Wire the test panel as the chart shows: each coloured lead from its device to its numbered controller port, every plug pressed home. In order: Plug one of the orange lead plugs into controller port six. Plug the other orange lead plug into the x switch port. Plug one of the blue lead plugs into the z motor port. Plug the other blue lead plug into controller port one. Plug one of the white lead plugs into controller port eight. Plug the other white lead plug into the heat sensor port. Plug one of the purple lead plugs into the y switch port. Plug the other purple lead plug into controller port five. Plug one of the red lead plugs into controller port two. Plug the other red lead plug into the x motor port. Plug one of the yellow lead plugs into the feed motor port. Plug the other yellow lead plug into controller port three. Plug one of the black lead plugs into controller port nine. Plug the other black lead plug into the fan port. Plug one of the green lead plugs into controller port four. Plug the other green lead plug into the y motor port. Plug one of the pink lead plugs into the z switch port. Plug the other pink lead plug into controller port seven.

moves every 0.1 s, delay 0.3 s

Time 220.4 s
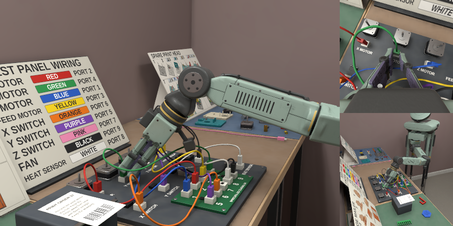C514 R478580448441580509515500599015e599553421

hold
hold
R503495500500500499500
R508488499499500497500e503487497
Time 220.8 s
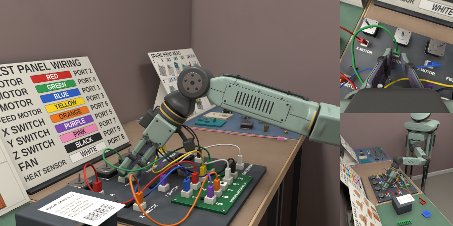C514 R478581448442581509515500599023e599553421

R515478498499500495495
R522468497499500493500
R524458497499500493500
R523449496498501495500e506467499
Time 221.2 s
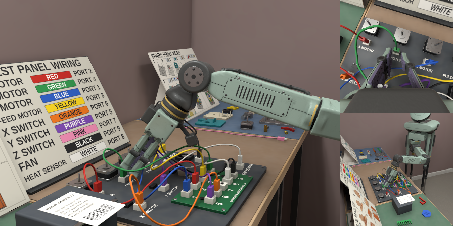C514 R480577448444582508515500599022e599551421

R519443500497505497500e503464503
R513441506495510499500e500466508
R509454523493514500500
R509476544491518501500
